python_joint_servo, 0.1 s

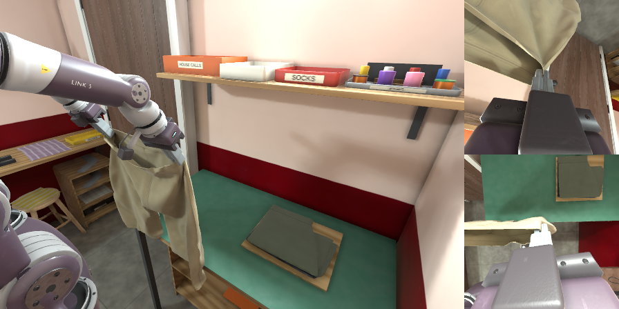R joints -3 -14 4 121 -1 40 -5, 403 -172 446, 50 2 -87, 13 -99 6, 2. L joints -2 -15 5 120 1 39 -165, 405 176 447, 51 -2 -86, -20 97 -14, 2. Torso joints 763. Base. Camera 39 -588 717, 75 50 -43, 55 -83 1
right.servo_j([-0.055, -0.252, 0.076, 2.104, -0.016, 0.695, -0.082])
right.gripper.move(0.002)
left.servo_j([-0.034, -0.262, 0.090, 2.099, 0.010, 0.682, -2.874])
left.gripper.move(0.002)
torso.move(0.763)
base.move(0.000, 0.000, 0.000)

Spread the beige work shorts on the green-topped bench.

right.servo_j([-0.054, -0.254, 0.069, 2.095, -0.017, 0.712, -0.082])
right.gripper.move(0.000)
left.servo_j([-0.033, -0.264, 0.081, 2.089, 0.009, 0.700, -2.873])
left.gripper.move(0.003)
torso.move(0.738)
